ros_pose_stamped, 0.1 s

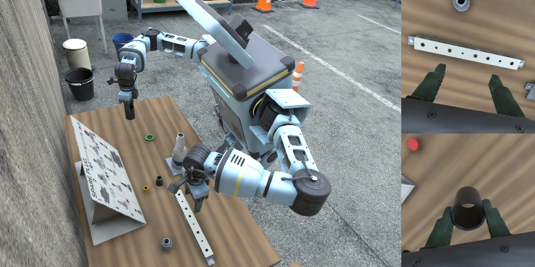R 478 -250 153, 0 -1 -100, -53 -85 1, 43. L 411 336 171, 1 0 -100, 0 -100 0, 67. Base. Camera 669 788 954, -37 -64 -67, -90 43 8
right_pose: {position: {x: 0.4776, y: -0.2498, z: 0.1527}, orientation: {x: 0.961, y: -0.277, z: 0.000, w: 0.005}}
right_gripper: {position: 0.0431}
left_pose: {position: {x: 0.4114, y: 0.3359, z: 0.1711}, orientation: {x: 1.000, y: 0.000, z: 0.003, w: 0.001}}
left_gripper: {position: 0.0672}
base: {forward: 0.0000, left: 0.0000, turn_left: 0.000}

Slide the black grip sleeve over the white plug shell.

right_pose: {position: {x: 0.4565, y: -0.2061, z: 0.1771}, orientation: {x: 0.972, y: -0.235, z: -0.002, w: 0.005}}
right_gripper: {position: 0.0402}
left_pose: {position: {x: 0.4115, y: 0.3359, z: 0.1711}, orientation: {x: 1.000, y: 0.000, z: 0.004, w: 0.001}}
base: {forward: 0.0001, left: -0.0001, turn_left: 0.000}
